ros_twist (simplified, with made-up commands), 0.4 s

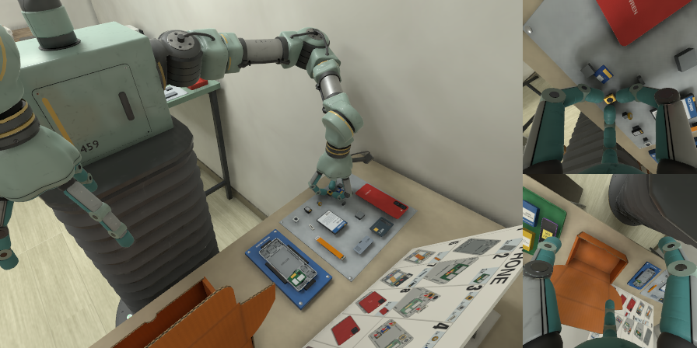R 313 -119 298, 0 0 -100, 0 100 0, 142, tips 0 -82 147, 71 41 147, -71 41 147. L 365 432 8, 0 0 -100, 100 -7 0, 20, tips 0 18 132, 15 -9 132, -15 -9 133. Base. Camera 684 -86 608, -57 48 -66, 67 75 -4

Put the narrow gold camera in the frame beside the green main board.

right_twist: {linear: {x: 0.000, y: 0.000, z: 0.000}, angular: {x: 0.00, y: 0.00, z: 0.00}}
right_gripper: {position: 0.142}
right_thumb: {thumb_x: 0.000, thumb_y: 0.000, thumb_z: 0.000}
right_index: {index_x: 0.000, index_y: 0.000, index_z: 0.000}
right_middle: {middle_x: 0.000, middle_y: 0.000, middle_z: 0.000}
left_twist: {linear: {x: 0.000, y: 0.000, z: 0.000}, angular: {x: 0.00, y: 0.00, z: 0.00}}
left_gripper: {position: 0.011}
left_thumb: {thumb_x: 0.000, thumb_y: -0.011, thumb_z: 0.001}
left_index: {index_x: -0.011, index_y: 0.006, index_z: 0.000}
left_middle: {middle_x: 0.011, middle_y: 0.008, middle_z: 0.000}
cmd_vel: {linear: {x: 0.000, y: 0.000}, angular: {z: 0.000}}
